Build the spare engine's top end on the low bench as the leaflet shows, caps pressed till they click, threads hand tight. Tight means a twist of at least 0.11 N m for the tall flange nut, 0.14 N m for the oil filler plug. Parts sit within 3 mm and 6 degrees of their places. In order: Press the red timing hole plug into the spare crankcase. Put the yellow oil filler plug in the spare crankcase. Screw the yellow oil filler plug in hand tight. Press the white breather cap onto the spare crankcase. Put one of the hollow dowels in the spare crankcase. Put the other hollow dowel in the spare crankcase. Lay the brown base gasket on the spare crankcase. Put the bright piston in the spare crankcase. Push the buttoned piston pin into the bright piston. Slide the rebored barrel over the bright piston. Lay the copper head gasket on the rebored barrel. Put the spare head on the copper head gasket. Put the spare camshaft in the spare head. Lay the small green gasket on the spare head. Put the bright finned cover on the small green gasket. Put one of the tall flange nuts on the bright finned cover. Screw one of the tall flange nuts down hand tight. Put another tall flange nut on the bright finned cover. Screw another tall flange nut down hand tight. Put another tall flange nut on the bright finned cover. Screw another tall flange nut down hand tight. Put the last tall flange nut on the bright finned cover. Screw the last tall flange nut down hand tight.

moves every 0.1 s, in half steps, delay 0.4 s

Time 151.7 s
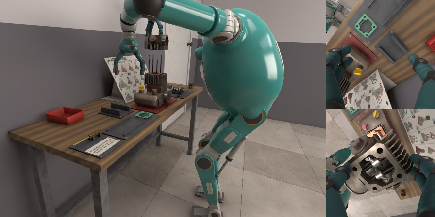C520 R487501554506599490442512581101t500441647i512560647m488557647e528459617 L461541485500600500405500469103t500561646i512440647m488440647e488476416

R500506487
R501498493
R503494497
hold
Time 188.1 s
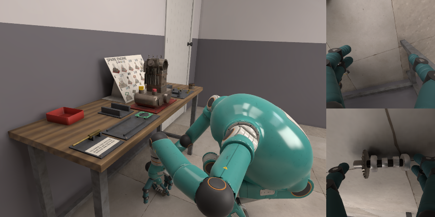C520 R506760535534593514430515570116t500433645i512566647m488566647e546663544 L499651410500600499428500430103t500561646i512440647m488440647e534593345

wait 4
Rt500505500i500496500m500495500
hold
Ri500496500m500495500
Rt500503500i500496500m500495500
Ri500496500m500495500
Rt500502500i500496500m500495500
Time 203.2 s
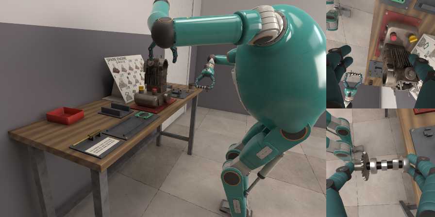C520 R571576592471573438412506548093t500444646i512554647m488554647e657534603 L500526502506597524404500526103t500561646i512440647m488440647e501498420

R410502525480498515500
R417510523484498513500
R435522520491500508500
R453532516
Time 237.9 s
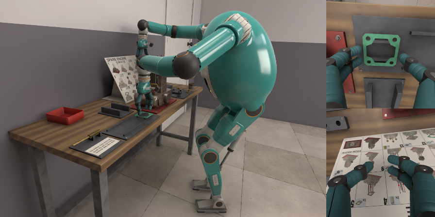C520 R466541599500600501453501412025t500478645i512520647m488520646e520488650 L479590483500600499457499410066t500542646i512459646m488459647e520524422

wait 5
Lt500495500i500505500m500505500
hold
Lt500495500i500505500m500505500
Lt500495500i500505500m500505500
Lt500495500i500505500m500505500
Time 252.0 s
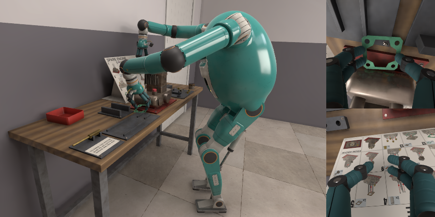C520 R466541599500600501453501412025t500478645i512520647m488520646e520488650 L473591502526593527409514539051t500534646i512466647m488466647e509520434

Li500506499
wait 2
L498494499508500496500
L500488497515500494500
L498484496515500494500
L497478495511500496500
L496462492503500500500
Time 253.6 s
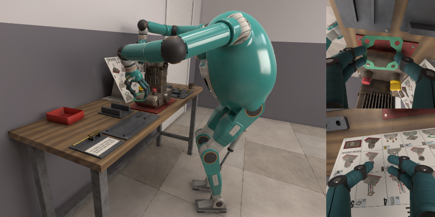C520 R466541599500600501453501412025t500478645i512520647m488520646e520488650 L472569499523593527409511540051t500534645i512466647m488466647e508509428

L513376528480504515500e474424535
L518380538477504515500e471420551
L523388552477502515500e472410567
L531416579487502510500e474422577
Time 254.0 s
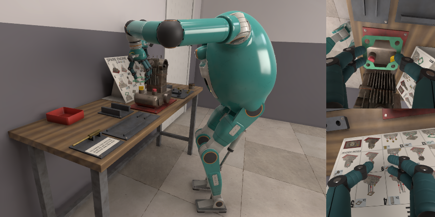C520 R466541599500600501453501412025t500478645i512520647m488520646e520488650 L473543503512598514409506541051t500534645i512466647m488466647e504495431

L539448601495502503500e474448590
L542476614
L544494615500500500500
L539508598
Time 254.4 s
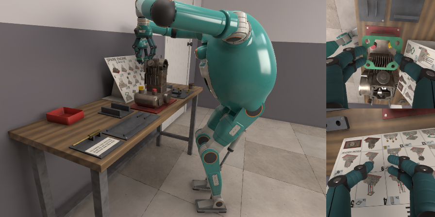C520 R466541599500600501453501412025t500478645i512520647m488520646e520488650 L478520515501600500409501542051t500534645i512466647m488466647e498477445

L534516576
L520514542
hold
L500500500
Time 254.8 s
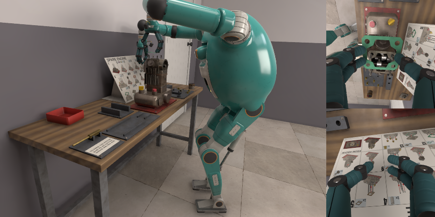C520 R466541599500600501453501412025t500478645i512520647m488520646e520488650 L486518536501600499409502542051t500534645i512466647m488466647e494474461

hold
hold
L500504500
L498508499502498501500
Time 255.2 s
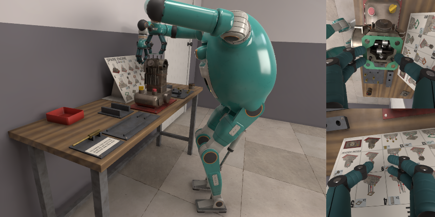C520 R466541599500600501453501412025t500478645i512520647m488520646e520488650 L489520543501600499409501542051t500534645i512466647m488466647e493475470

L498514499
L500516500
L502516501
L500516500
L500518500
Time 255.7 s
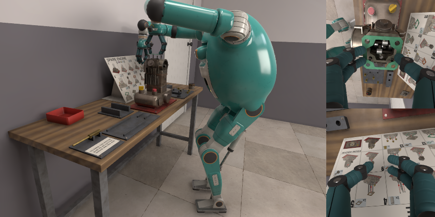C520 R466541599500600501453501412025t500478645i512520647m488520646e520488650 L489521543500600500409500541051t500534645i512466647m488466647e493476470

L500518500e500502500
hold
L500502500
hold
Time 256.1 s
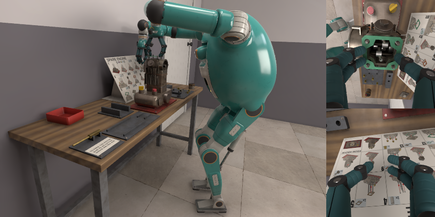C520 R466541599500600501453501412025t500478645i512520647m488520646e520488650 L489524543501600500409501541051t500534645i512466647m488466647e493478470

hold
hold
hold
hold
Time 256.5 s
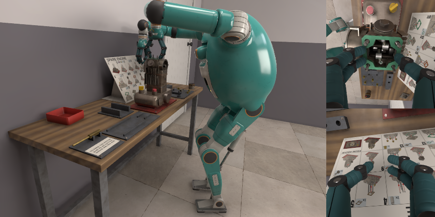C520 R466541599500600501453501412025t500478645i512520647m488520646e520488650 L489526543501600500409501541050t500533645i512466647m488466647e493477469

L499502502
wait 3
R525500530500514500500t500493500i500507500m500507500 L500502500499500502500t500494499i500505499m500505499
R551500561500530500500 Lt500499500i500501500m500501500
R572500586500542500500 L502500501500498500500t500505500i500496500m500496500
R581500597500546500500 Lt500507500i500495500m500495500
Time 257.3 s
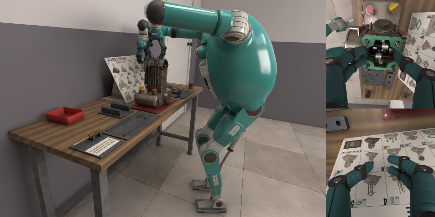C520 R466541599500600501453501412025t500478645i512520647m488520646e520488650 L489526543501600500409501541050t500533645i512466647m488466647e493478470

R585500602498548499500 L500498500500498500500t500508500i500494500m500494500
R582500602498550499500 Lt500504500m500497500
R574504609500552500500 L498496499i500498500
R559510615500552500500 L498486499500504500500
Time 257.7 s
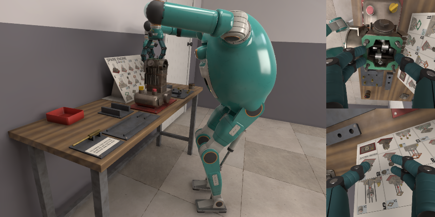C520 R477541613500600501434501425038t500472645i512527647m488527646e531485659 L489526543501600500409501541053t500535645i512465647m488465647e493477470

R536520621500552497500 L500454497
R510528624500552497500 L500430487
R495534627500552500500 L500440443e511458448
R488536626500550500500 L502468396500498500500e522460397
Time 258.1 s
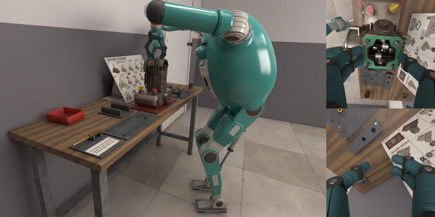C520 R495543639500600500409500460039t500471645i512527647m488527646e562469669 L489525543501600500409501541063t500541645i512461647m488461647e493477470

R485536624503548500500 L509488371502494501500e532478371
R483540623503548500500 L514496368503488500500e541496369
R483550620502552501500 L523506370507474501500e558508362
R485564608500554500500 L529510372510462503500e580506354
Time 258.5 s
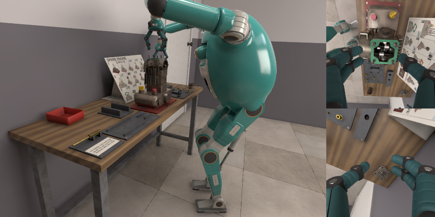C520 R496548663501600499400501492039t500471645i512527647m488527646e567467668 L489514535500600500409500541063t500541645i512461647m488461647e494471465

R489588581503556500500e454562499 L535510371513456503500e604502355
R494610549503554500500e457566496 L537512371513454500500e625498364
R495604522502544501500e467556494 L536510372514454499500
R499592504500534500500e478548492 L537514371515454497500
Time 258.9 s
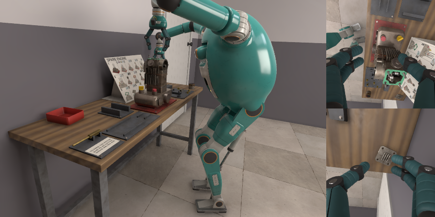C520 R492558689501600499405501530039t500471645i512527647m488527646e561474669 L493514507498600504404497528063t500541645i512461647m488461647e503469436

R497550497502520501500e490528497 L538512374517454498500
R500520497 L536512375515456497500
L531510394513462497500
L522506415510470498500
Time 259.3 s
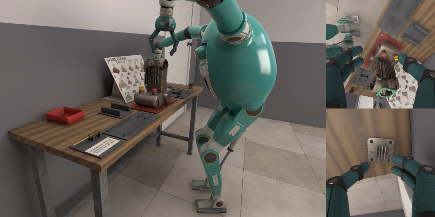C520 R491579698501600499421502562039t500471645i512527647m488527646e552488669 L501516480494599514400495494063t500541645i512461647m488461647e530468407

L513504452506484499500
hold
hold
L500500500498500499500
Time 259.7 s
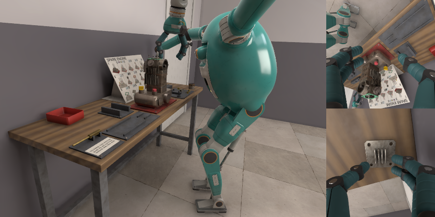C520 R491583698501600500425501566039t500471645i512527647m488527646e551492668 L508519456490597522407499464063t500541645i512461647m488461647e570460397

hold
R498502499
R498516499
R500532497
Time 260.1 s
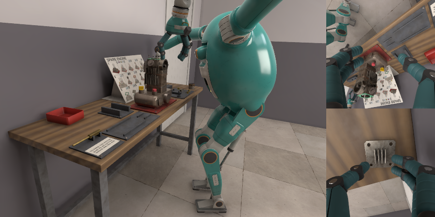C520 R491583698501600500425501566039t500471645i512527647m488527646e551492668 L509519452490597523408500460063t500541645i512461647m488461647e579458398

R501536498
R500530500
R500528500
R501526498
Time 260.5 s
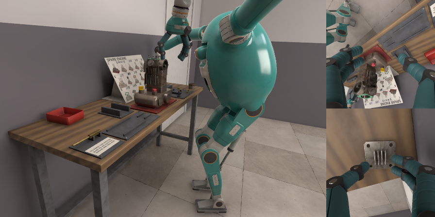C520 R491585698501600500425501566039t500471645i512527647m488527646e550493668 L510519452490597523408500460063t500541645i512461647m488461647e579458398

R500516500
hold
hold
hold
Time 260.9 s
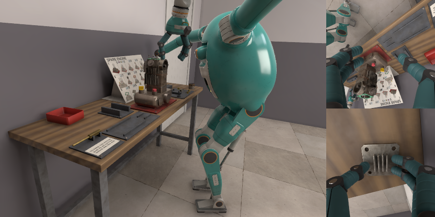C520 R491592698501600500425501566039t500471645i512527647m488527646e549497667 L510519452490597523408500460063t500541645i512461647m488461647e579458398

hold
Rt500505500i500495500m500496500
hold
Rt500505500m500496500
Rt500505500i500495500m500496500
Rt500505500i500495500m500496500
Rt500505500i500495500m500496500
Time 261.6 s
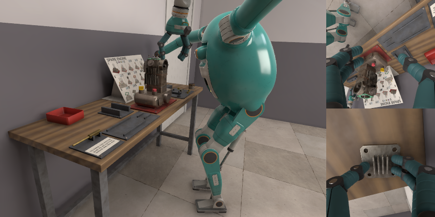C520 R491593698501600500425501566037t500472645i512527646m488526646e548499667 L510519452490597523408500460063t500541645i512461647m488461647e579458398

Rt500500501i500501500m500496500
Rt500502499i500498499m500499500
Rt500507497i500494498m500496498
Rt500512495i500490497m500492497
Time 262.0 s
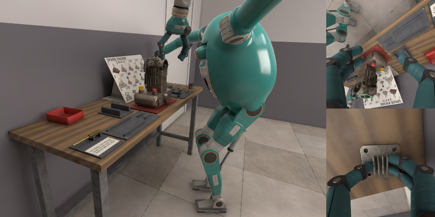C520 R491593698501600500425501566025t500479646i512521647m488521646e548499667 L510519452490597523408500460063t500541645i512461647m488461647e579458398

Rt500513495i500489497m500490497
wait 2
R500462500
R499424492501496498500m500492497
R497404462500484500500
R501410426498472499500
R498420403500464500500
